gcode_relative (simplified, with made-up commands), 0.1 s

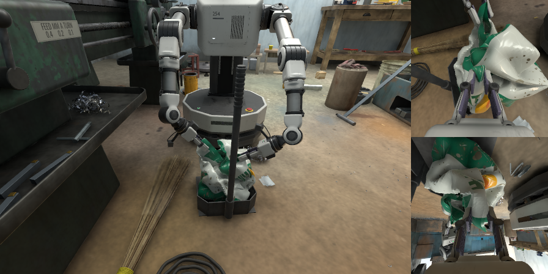R 553 -82 236, -24 59 -77, -93 -37 0, 30. L 598 92 217, -7 -82 -57, -96 21 -18, 17. Camera 1303 -1 733, -85 -8 -52, -10 100 0

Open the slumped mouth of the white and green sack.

T1 G91 G1 X0.0 Y0.0 Z0.0 A0.0 B0.0 C0.0 S20.4
T2 G91 G1 X0.0 Y0.0 Z0.0 A0.0 B0.0 C0.0 S0.2
